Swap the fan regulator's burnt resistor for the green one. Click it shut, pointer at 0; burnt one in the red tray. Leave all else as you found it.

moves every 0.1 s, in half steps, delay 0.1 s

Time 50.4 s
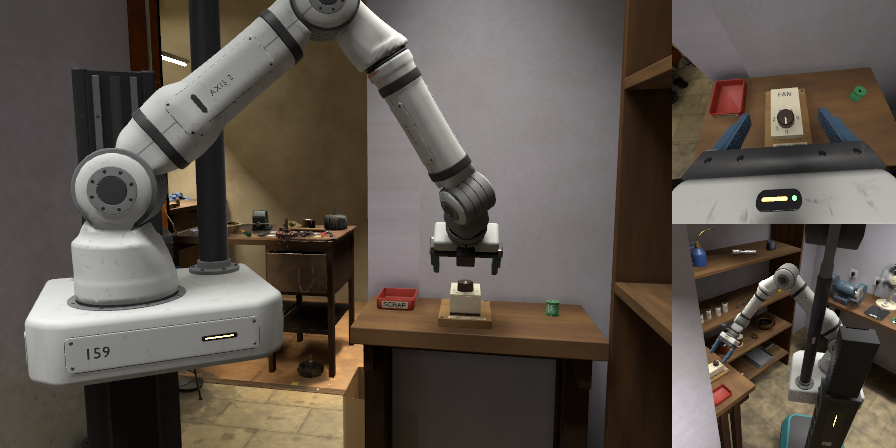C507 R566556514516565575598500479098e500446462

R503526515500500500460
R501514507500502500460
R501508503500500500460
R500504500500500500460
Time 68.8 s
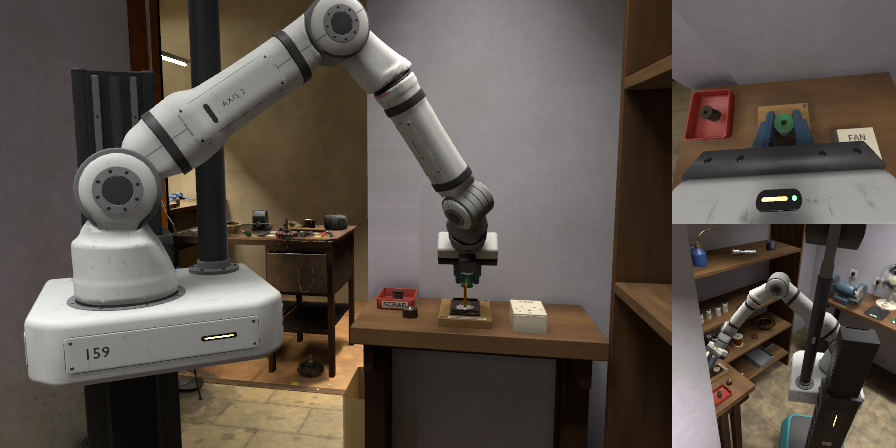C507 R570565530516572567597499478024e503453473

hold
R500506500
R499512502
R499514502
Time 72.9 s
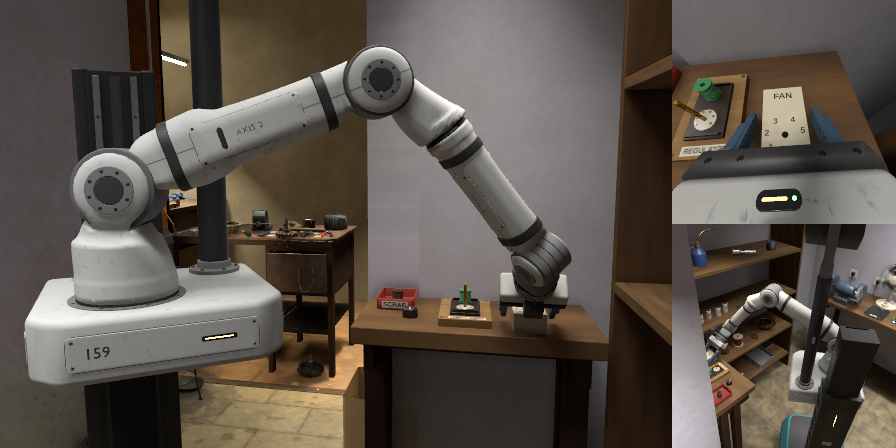C507 R595576509519559578597499477076e519475458

R501508503500500500460
R500504500
R500500500500500500460
R500500500500500500460
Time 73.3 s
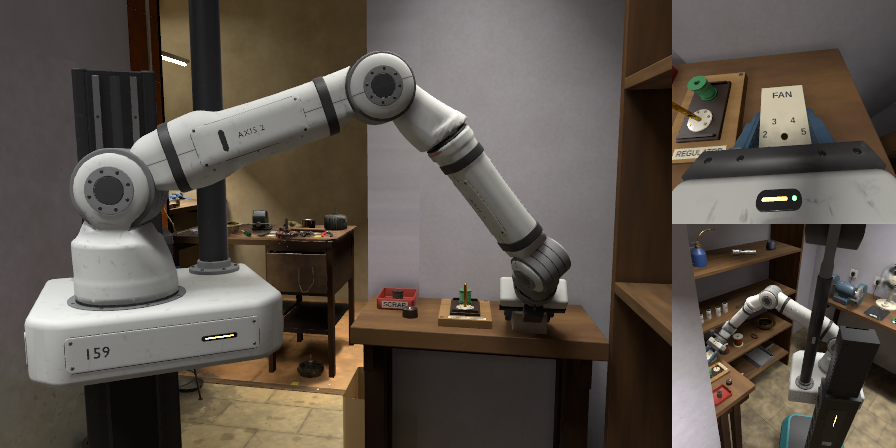C507 R595578510519559578597499477058e519477458

R500500500500500500490
R500500500500500500490
R500500500500500500490
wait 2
R500484500
R497466501
R485442506
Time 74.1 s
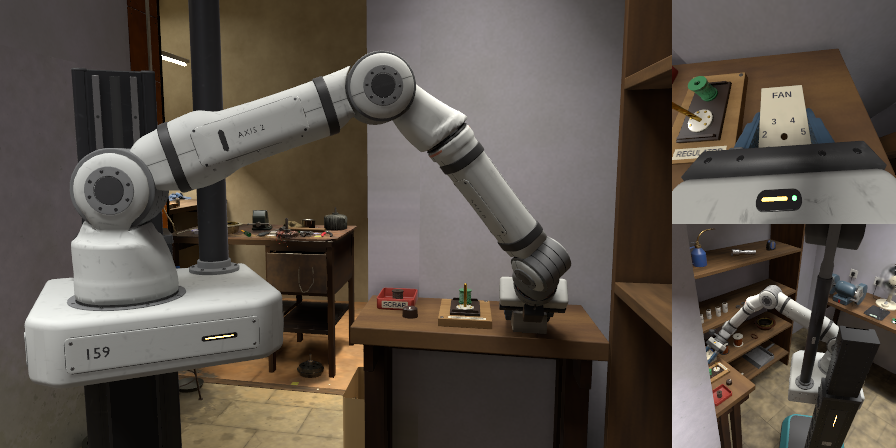C507 R595577510519559578597499477057e519477458

R471426516
R444426530
R423438544
R410454550
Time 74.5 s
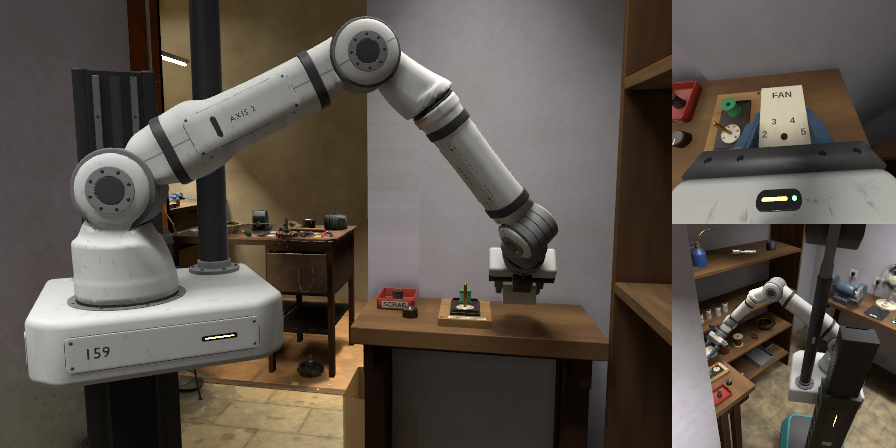C507 R591565512519559578597499477057e512463460

R413468548
R433488538
R456508526500498500500
R479530513
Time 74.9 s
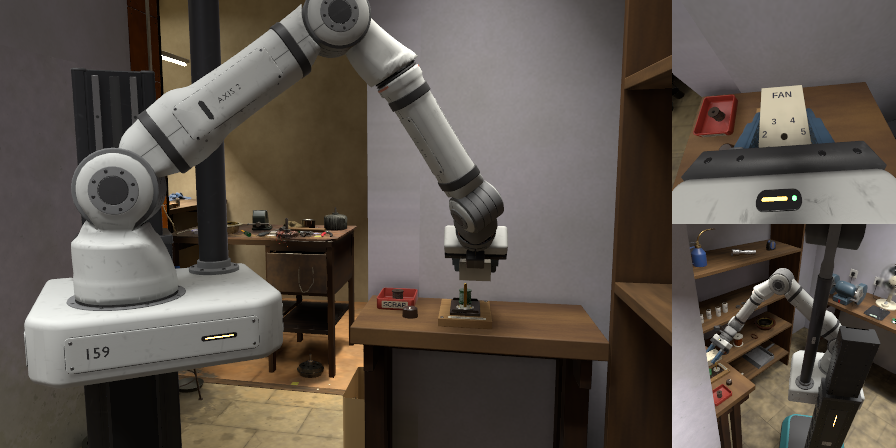C507 R571557523519559578597499477057e503450466

R493546505
R500548500
R500538500
R500518500
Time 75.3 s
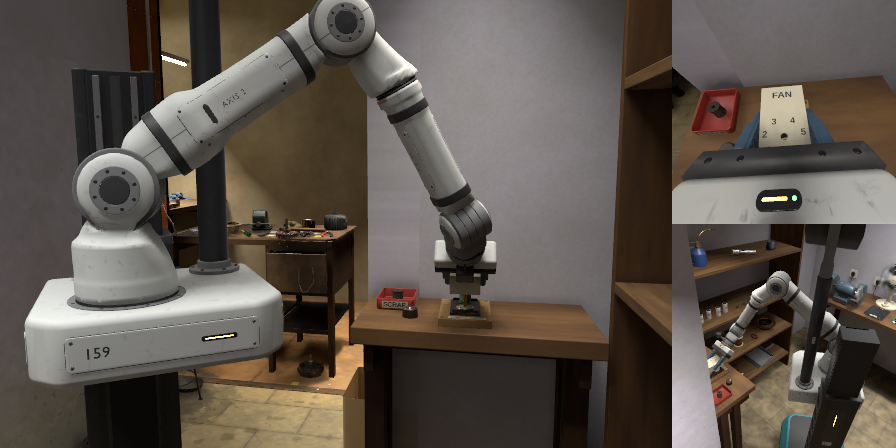C507 R569565525518559579597499478057e506454468

R500506500
hold
hold
R501504498
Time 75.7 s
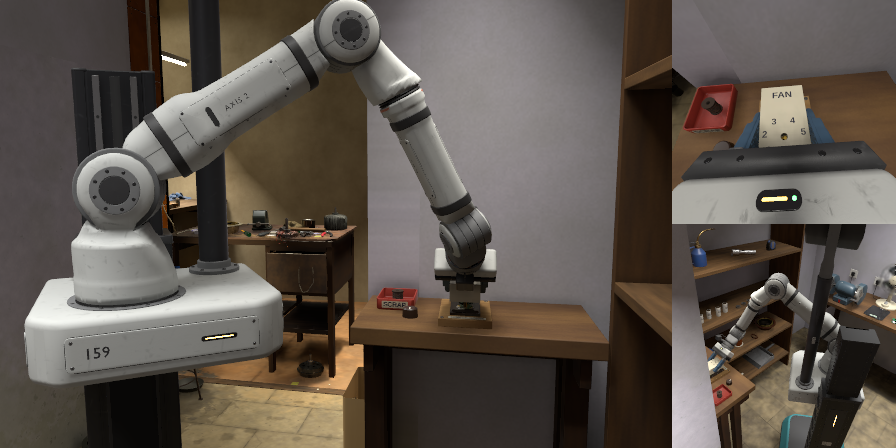C507 R569568525519559579597499478057e507456468

R501510498
R500516500
R500520500
R500522500
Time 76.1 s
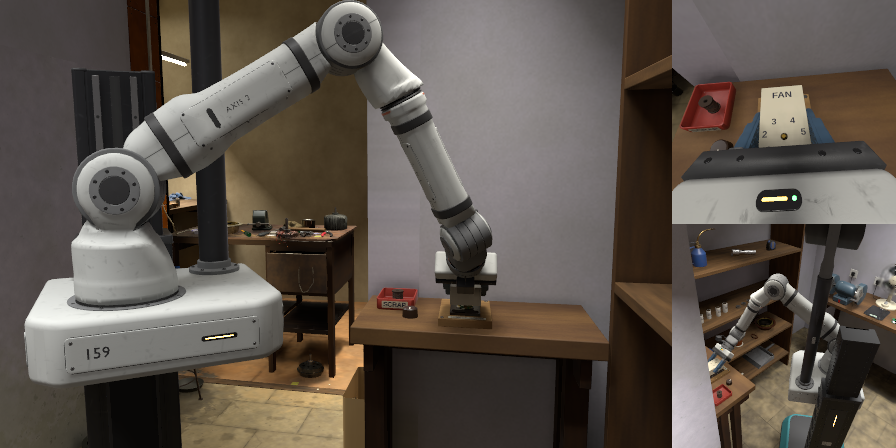C507 R569570525519559579597499478057e508458468

R500522500
R498520499
R498524499
R500526500
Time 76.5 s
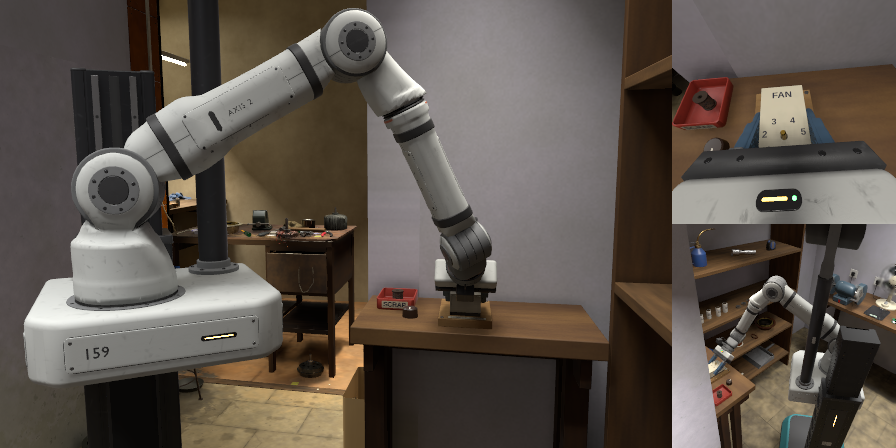C507 R569573525519558579597499478057e509460468

R500524500
R500518500
R500510500
R500500500
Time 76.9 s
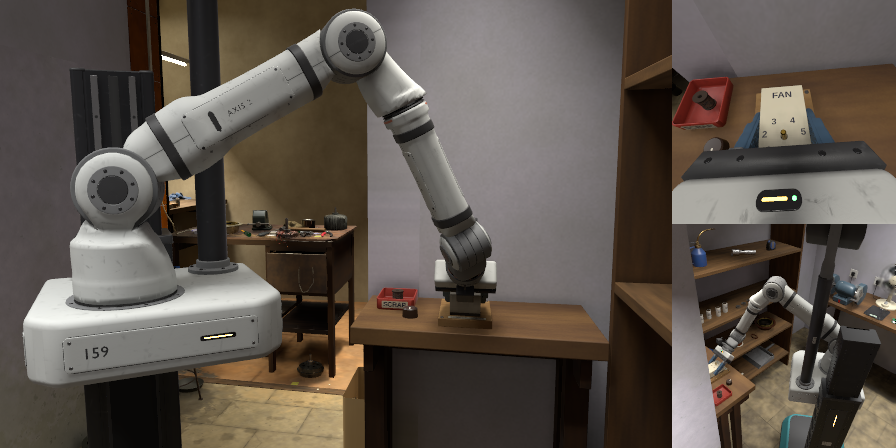C507 R569573525519559579597499478057e510460468

R500494500
R500492500
hold
hold
R500492500499500502515
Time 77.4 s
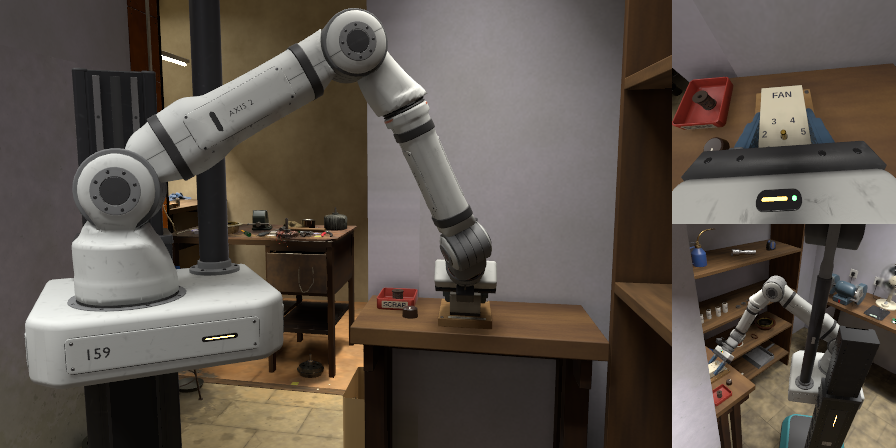C507 R569573525519559579597499478057e509460468

hold
hold
hold
R497494496
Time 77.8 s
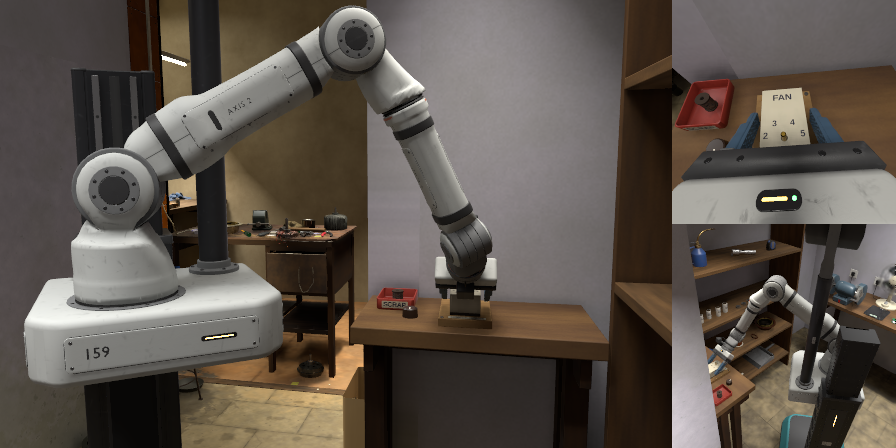C507 R569571525518559579597499478072e509459468

R496480491
R492462482
R488442473
R473442471497500501500
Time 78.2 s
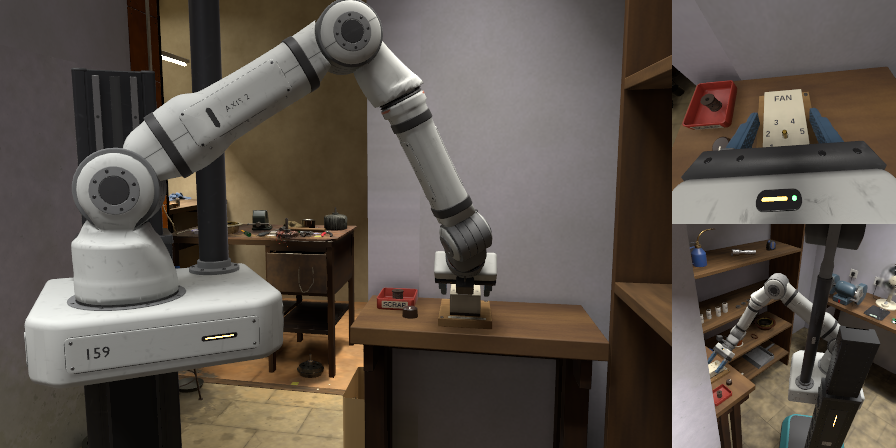C507 R568568523518559579597500478072e507456467

R449460476495500502500
R426486486492500502475
R403510493489500503500
R401526501487500502500
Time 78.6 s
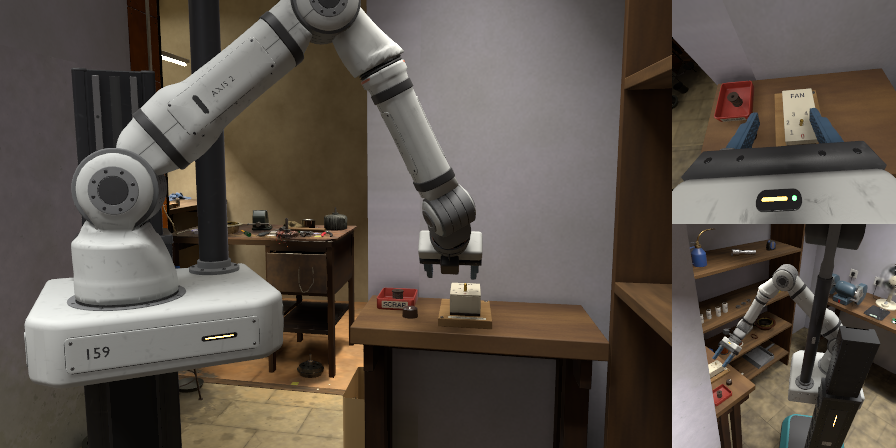C507 R560559518518561577597499477072e498444464

R418534507489498503500
R447536509
R474536513497500501500
R491526511
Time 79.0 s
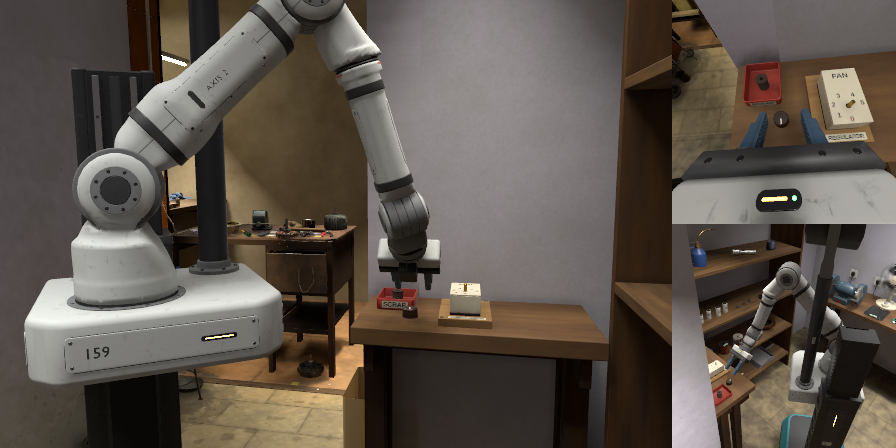C507 R541566519517567572597499478047e494441468

hold
R500502500
hold
hold
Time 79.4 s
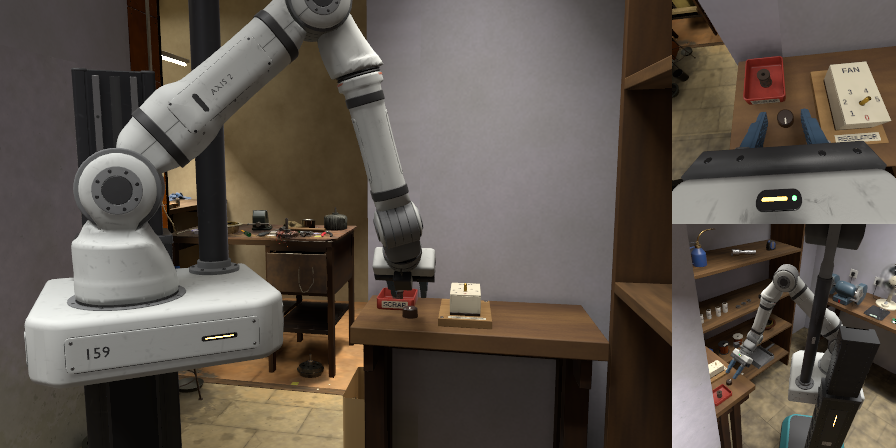C507 R540569521517568572597499477047e496443469

R503510506
R505522512499500502500
R504534518
R505538519
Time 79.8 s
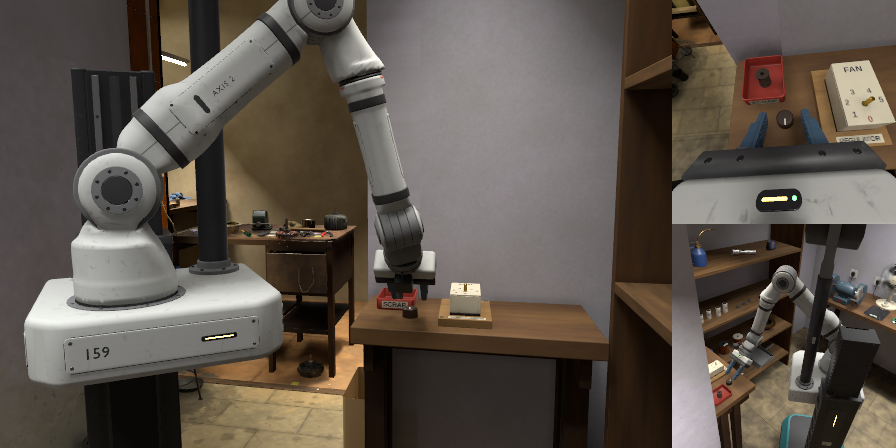C507 R540571521517568571597499477047e497445471

R503532515
R503522511500500500460
R502512505500498500460
R501508503500500500460
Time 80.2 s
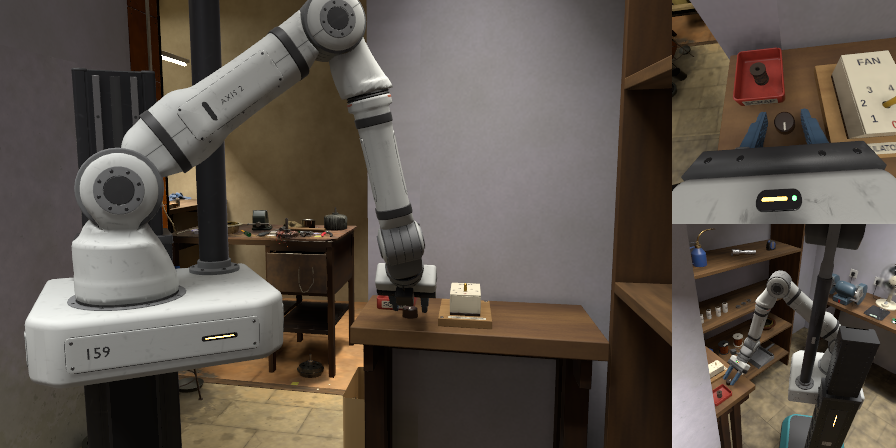C507 R541578525517568571597500477047e501451474

R500504500500500500460
R500502500500500500463
R500500500
hold
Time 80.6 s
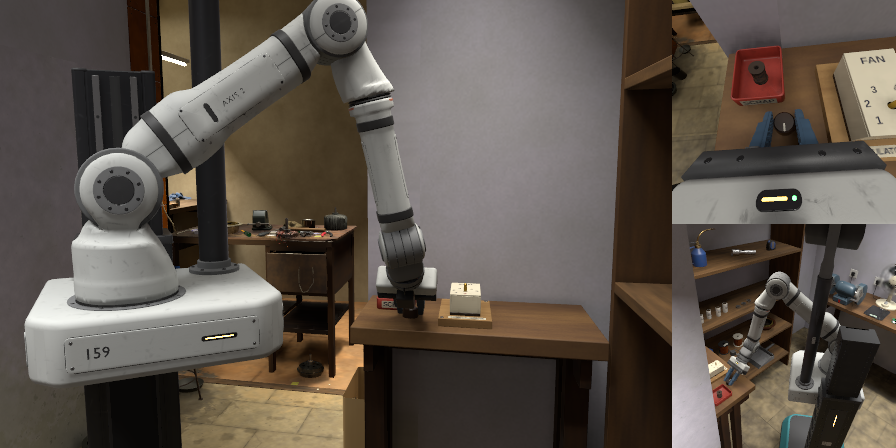C507 R541579526516568571597500478030e502452474

hold
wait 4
R500484500
R503464499
R516438495
